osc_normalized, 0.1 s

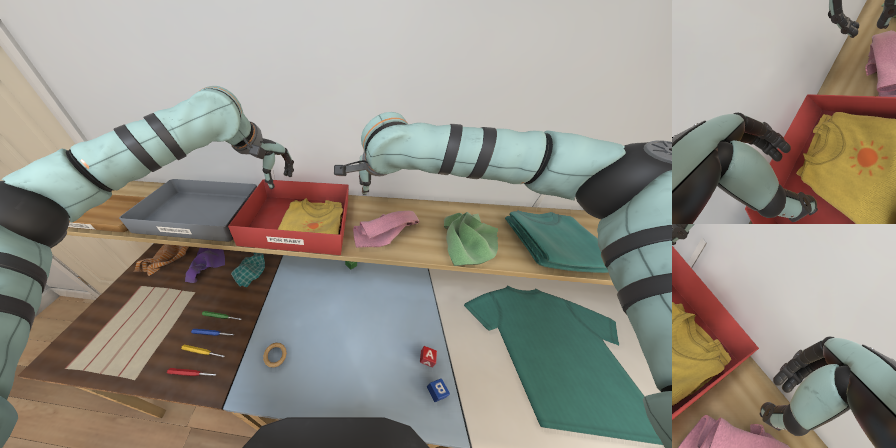R 562 -70 504, 19 0 -98, 98 0 19, 22, tips 13 23 103, 17 57 104, 4 59 105. L 581 139 515, 4 -2 -100, -86 51 -5, 49, tips 12 -8 105, 18 -70 105, 3 -70 105. Base. Head 0 40. Camera 83 0 793, 76 0 -65, 0 -100 0

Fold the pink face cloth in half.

[-0.036, -0.014, -0.018, -0.014, -0.072, -0.043, 0.21, 0.000, 0.000, 0.000, 0.000, 0.000, 0.000, 0.000, 0.000, 0.000, -0.028, 0.009, 0.012, -0.005, -0.011, -0.029, -0.23, 0.000, 0.000, 0.000, 0.000, 0.000, 0.000, 0.000, 0.000, 0.000, 0.000, 0.000, 0.000, 0.000, 0.000]
